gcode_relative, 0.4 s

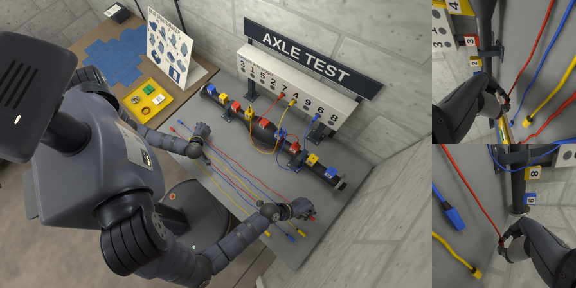R 530 -366 49, 30 -66 -69, 92 40 2, 1, tips 15 36 123, 16 60 125, 6 44 64, -10 41 57, -22 41 52. L 309 233 40, -20 71 -67, -96 -26 0, 2, tips 13 -34 124, 16 -57 125, 7 -45 63, -9 -41 57, -21 -41 51. Base. Camera 270 -334 1027, 7 42 -91, 88 -46 -14

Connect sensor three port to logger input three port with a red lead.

T1 G91 G1 X-10.3 Y60.7 Z47.1 A14.1 B-1.1 C-2.9 S0.0
T1 M100 (thumb) -1.2 -1.2 0.6
T1 M100 (index) -0.5 2.5 1.0
T1 M100 (ring) 0.1 0.9 -0.9
T2 G91 G1 X11.9 Y0.3 Z64.8 A0.2 B5.3 C-9.4 S0.0
T2 M100 (thumb) -0.4 2.7 0.8
T2 M100 (index) -0.7 -2.5 1.1
T2 M100 (ring) -0.6 -1.0 -0.5
